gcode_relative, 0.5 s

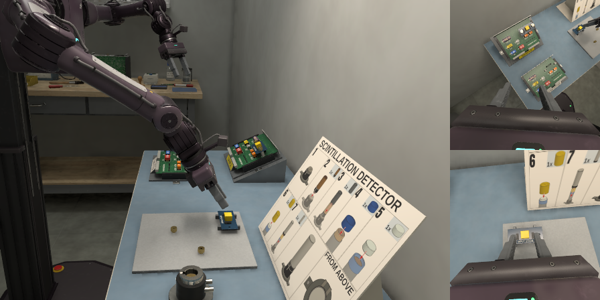R 566 -402 883, 54 0 -84, -1 -100 0, 38. L 469 209 1139, 38 -32 -87, -65 -76 0, 60. Base. Camera 439 -1280 1321, 14 94 -32, 99 -13 4

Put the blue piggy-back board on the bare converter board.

T1 G91 G1 X16.4 Y2.5 Z-30.1
T2 G91 G1 X0.5 Y0.1 Z-0.2
